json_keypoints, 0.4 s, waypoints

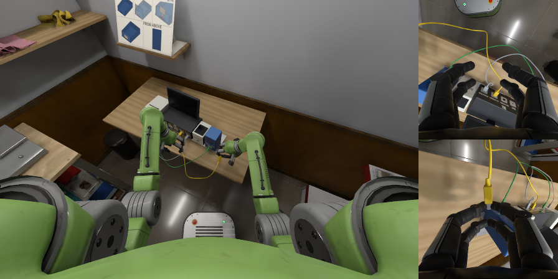R 463 -71 103, 25 44 -86, 18 85 49, 2, tips 18 -8 147, 18 10 146, -18 4 146, -18 -7 146. L 462 184 157, 4 -13 -99, 9 99 -13, 48, tips 19 32 147, 18 -32 146, -18 -32 147, -18 32 146. Base. Camera 103 0 807, 53 0 -85, 0 -100 0
{"right": {"points": [432.5, -124.4, 205.9, 460.5, -80.6, 97.1, 464.6, -61.8, 108.0], "thumb": [18.2, -7.7, 146.8], "index": [18.4, 10.4, 146.2], "middle": [-18.4, 3.7, 145.7], "ring": [-18.4, -6.6, 145.6]}, "left": {"points": [457.5, 200.1, 276.1, 465.1, 217.5, 152.9, 458.7, 150.3, 161.8], "thumb": [18.7, 32.1, 146.8], "index": [18.4, -32.0, 146.4], "middle": [-18.4, -32.0, 146.6], "ring": [-18.4, 32.0, 146.4]}, "base": [0.0, 0.0, 0.000]}

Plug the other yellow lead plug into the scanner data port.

{"right": {"points": [413.0, -31.9, 192.9, 459.2, 22.5, 95.9, 465.7, 36.3, 108.9], "thumb": [18.1, 20.5, 128.7], "index": [18.4, -28.3, 119.6], "middle": [-18.4, -32.0, 119.0], "ring": [-18.4, 29.1, 120.0]}, "left": {"points": [453.6, 216.8, 231.0, 465.4, 174.8, 114.1, 443.4, 121.6, 151.0], "thumb": [18.7, 32.5, 146.8], "index": [18.4, -32.5, 146.3], "middle": [-18.4, -32.5, 146.5], "ring": [-18.4, 31.6, 146.4]}, "base": [-0.2, 0.0, 0.000]}
